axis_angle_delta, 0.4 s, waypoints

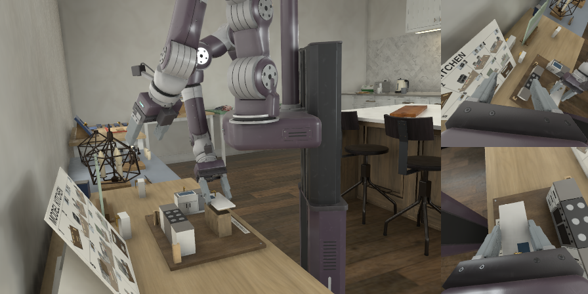R 177 53 916, -28 59 -76, 91 42 -1, 57. L 329 268 1155, 51 -43 -75, -64 -77 0, 71. Base. Camera 88 1094 1276, 7 -98 -19, -100 -6 -5

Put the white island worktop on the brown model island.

right position: 0.1 -0.1 -0.2; rotation: -0.04 -0.35 0.94 0.5; gripper: 4.7
left position: 0.0 0.0 0.0; rotation: 0.19 -0.98 -0.05 0.1
base: 0.0 0.0 0.0
